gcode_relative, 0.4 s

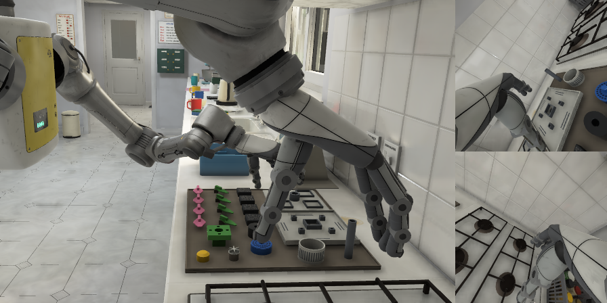R 547 -526 302, -1 0 -100, 98 -18 0, 104, tips 9 -10 133, 25 112 135, 6 113 135, -11 113 131. L 665 86 139, 46 10 -88, -78 52 -35, 104, tips 9 10 133, 26 -112 135, 6 -113 135, -11 -44 72. Base. Camera 397 -886 479, 13 96 -25, 99 -13 3

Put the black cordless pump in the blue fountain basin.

T2 G91 G1 X-41.2 Y-33.0 Z-38.9 A-6.1 B19.5 C11.1 S103.7
